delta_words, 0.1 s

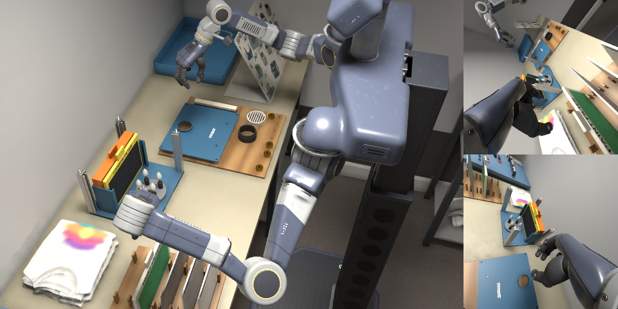R -128 972 1262, 0 100 0, -85 0 -53, 27, tips 15 25 125, 24 67 125, 6 68 125, -10 40 66, -22 39 60. L -226 1000 727, -34 94 9, -26 0 -97, 38, tips 15 -10 125, 15 -83 126, 6 -43 74, -10 -40 66, -22 -39 59. Base. Camera 2055, 0 72 69, 100 0 0

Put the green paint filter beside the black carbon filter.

R right 0 open 1t500500500m500500500r500500500l500500500 L right 12 near 36 tipright 2 open 1t500500500i500500500m500500500r500500500l500500500 B500500500
